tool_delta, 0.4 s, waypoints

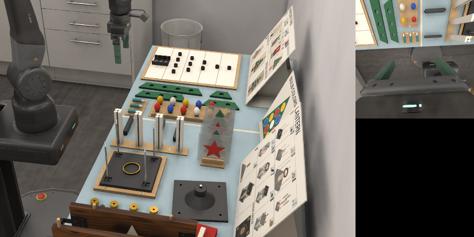R -179 793 1539, 0 100 0, -14 0 -99, 110. Base. Camera 1041, 1 57 82, 100 -2 0

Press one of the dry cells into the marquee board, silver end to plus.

R500500500500500500500 B507454480
